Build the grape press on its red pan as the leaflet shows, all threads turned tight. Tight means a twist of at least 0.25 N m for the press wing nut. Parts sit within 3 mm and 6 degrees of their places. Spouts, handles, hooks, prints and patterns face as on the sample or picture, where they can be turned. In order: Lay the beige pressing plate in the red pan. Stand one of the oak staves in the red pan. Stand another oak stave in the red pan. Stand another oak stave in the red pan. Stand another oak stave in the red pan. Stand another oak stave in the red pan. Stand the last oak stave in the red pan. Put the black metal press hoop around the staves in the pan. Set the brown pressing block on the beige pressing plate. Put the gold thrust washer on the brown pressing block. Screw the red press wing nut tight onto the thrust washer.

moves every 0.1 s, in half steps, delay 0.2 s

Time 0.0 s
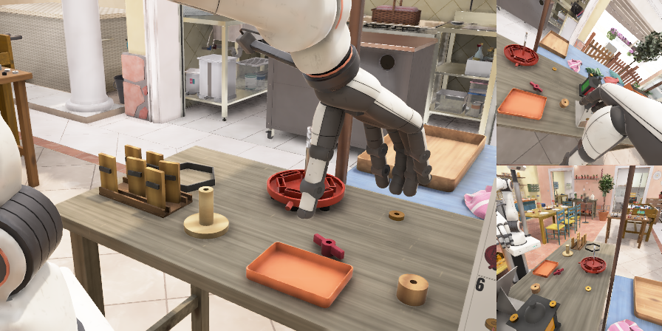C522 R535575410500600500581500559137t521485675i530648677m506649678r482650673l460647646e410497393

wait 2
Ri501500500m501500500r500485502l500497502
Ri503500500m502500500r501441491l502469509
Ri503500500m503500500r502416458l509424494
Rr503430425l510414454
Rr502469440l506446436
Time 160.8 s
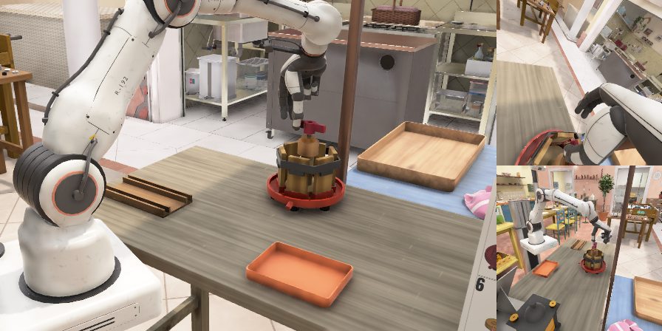C522 R530596574501600499483501599082t523512676i533614678m509614678r486558588l469557580e463515473

R560500484502478500500t495499500r500500503l501499502
R560502458t494498501r500500503
R539500438t496499501
R515500429t498501501l500499501
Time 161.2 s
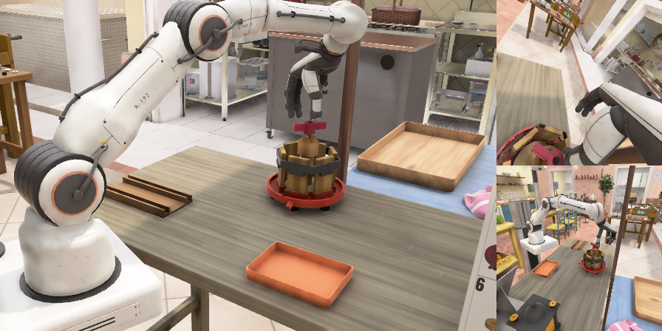C522 R540596576500600499463501593087t522510676i533617679m509617678r486557592l469557583e476530482

R483498434t500502500
R459498446t501502500
R440498471t502503500l501500501
R434498494
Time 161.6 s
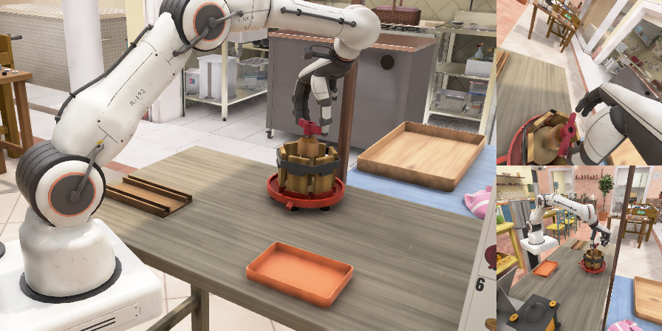C522 R541596563500600501463499593084t519512677i533617679m509617678r486557593l469556584e475524475

R439498524t503503500
R451498546t503503500
R479500561t503504500
R505500564
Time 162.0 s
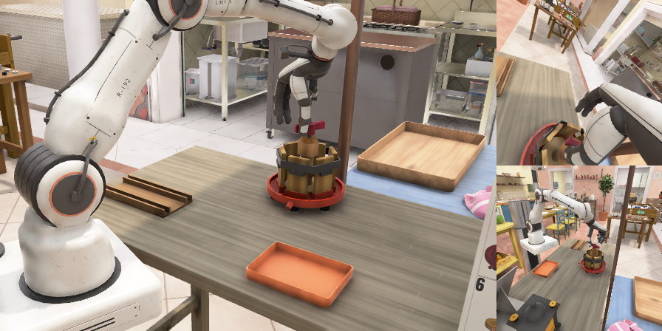C522 R528596564500600500463500593083t520513677i533617679m509617678r486557593l470556585e466515471

R533500553t501504500
R553498536t500504500
R564498507
R562500481t498501500
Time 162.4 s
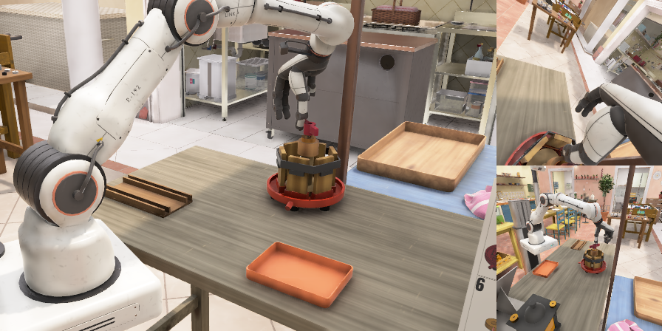C522 R531597577500600499463501593081t524516677i533617679m509617678r486558593l470556585e470523479

R551500454t497499500
R529498438t497498500
R502498431t497497500
R475498435t499496500
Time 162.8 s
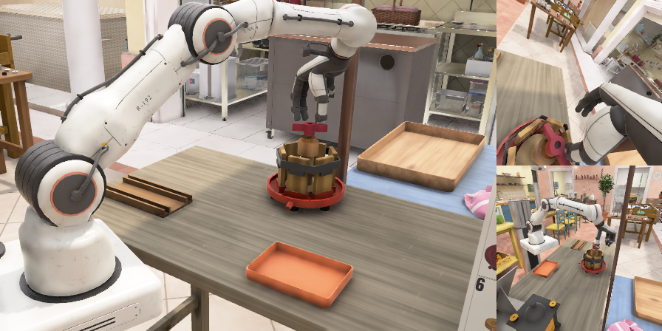C522 R543597572500600500463500593077t522519677i533617679m509617678r486558593l470556585e478531481

R451498455t500496500
R437498479t501496500
R434498506t502497500
R441498532
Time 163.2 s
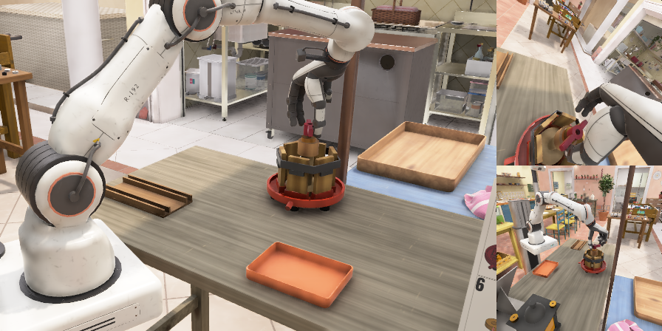C522 R537597561500600501463499593081t519516676i533617679m509617678r486558593l470556585e472520472

R462500554t503501500
R487500563t503502500
R516500560t502504500
R540498550
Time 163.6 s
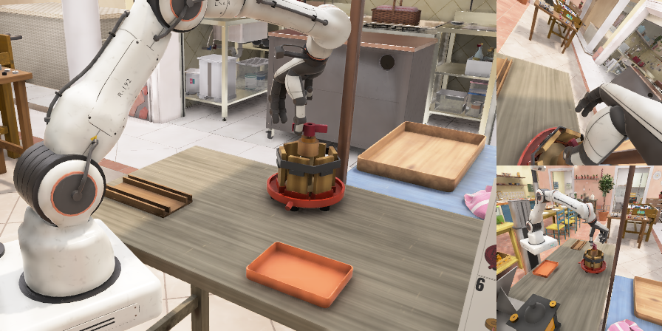C522 R527597569500600500463500593085t521512676i533617679m509617678r486558593l470556585e466516473

R558500527t499505500
R565500497
R561498468t497502500
R546498447t496500500
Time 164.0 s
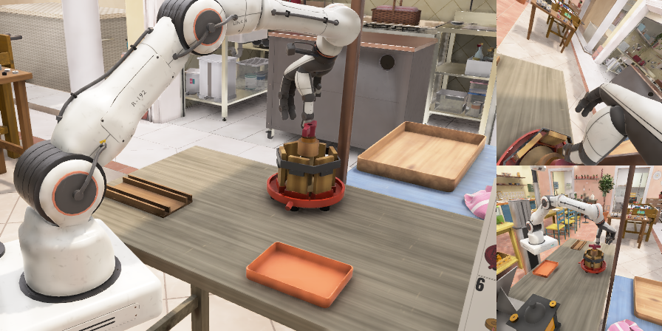C522 R536598578499600499463501593080t524517676i533617679m509617678r486558593l470556585e474527482

R520498434t497498500
R494500430
R463498443t500496501
R444498462
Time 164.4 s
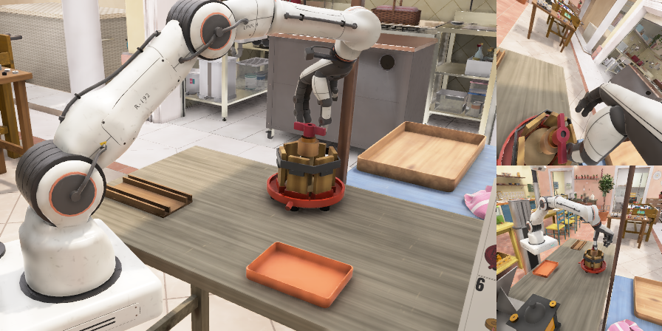C522 R543598567500600500463500593078t520519676i533617679m509617678r486558593l470556585e478528478

R435498490t502497500
R436498515
R448500542t503500500
R469498558t503501500
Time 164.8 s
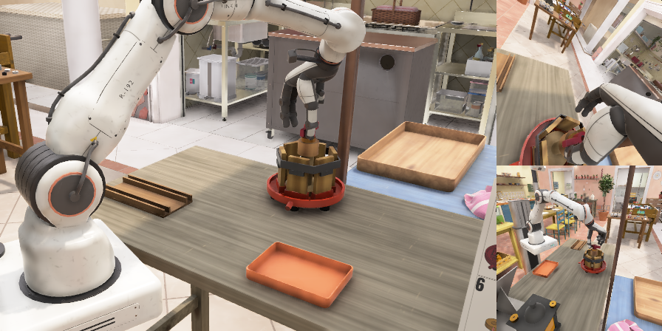C522 R532598561500600501463500593083t519514677i533617679m509617678r486558593l470556585e468517471

R497500564t502503500
R524500557t501504500
R548500539t500504500
R560498519t499504500
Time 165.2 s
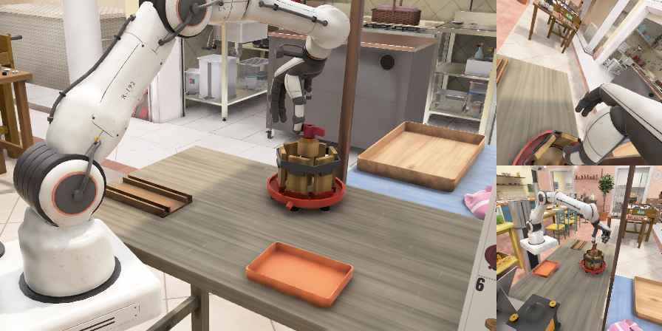C522 R528598574500600499463501593084t523512677i533617679m509617678r486558593l470556585e467519476

R563498487
R560500462t497501500
R537500442t496499500
R512498431t497498500
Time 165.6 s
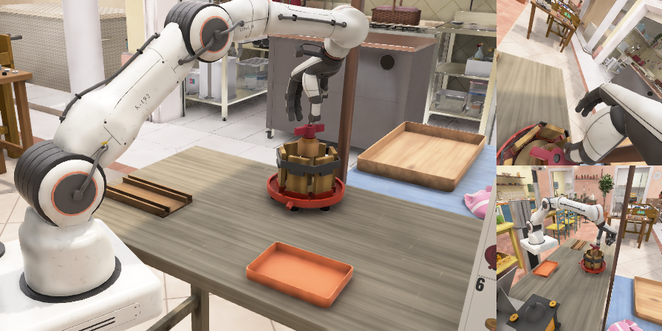C522 R540598576500600499464501593078t524518677i533617679m509618678r486558593l470556585e477530482

R481496434t499497500
R459498446t500496500
R444500470
R443498490t502497499
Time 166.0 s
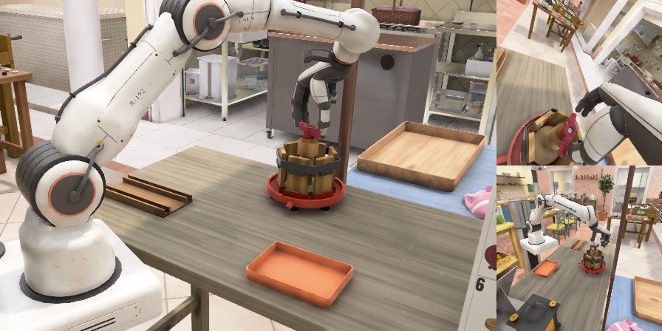C522 R541598563500600501463499593079t519518677i533617679m509618678r486558593l470556585e475524475

R450498507
R463498514t503500500
R475498514
R489498506i500498500m500497500
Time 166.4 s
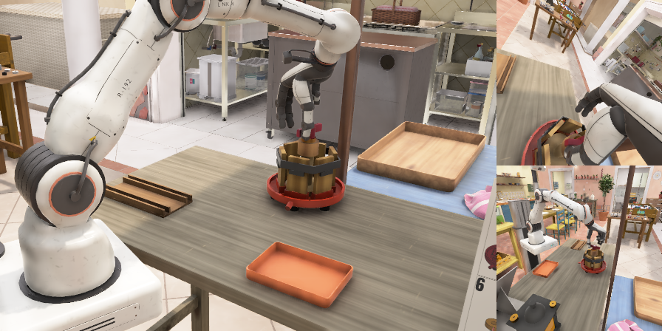C522 R530599562500600500463500593083t520513676i533617679m509618678r486558593l470556585e467516471

R501498492i500492499m500492500
R514498476i500489499m500488500
R532498467t500501500i500488500m500488500
R544498469i500489500m500488500
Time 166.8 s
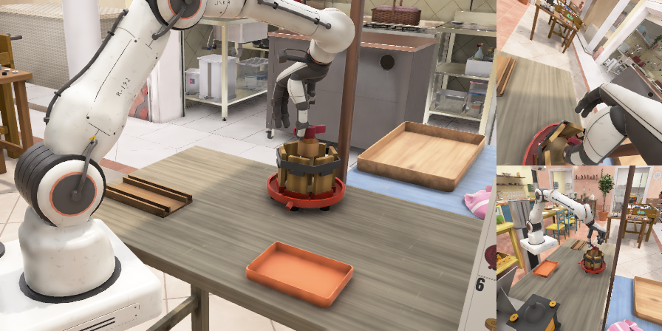C522 R529599562500600500463500593077t522514676i533612678m509612678r486558593l470556585e465515471

R549498478i500489500m500489500
R543500489t500509500i500499500m500498499r500500499l500500499
R525500496t500503500i500499500m500498500r500499500l500499500
R506498499t500507500i500497500m500498500l500499500
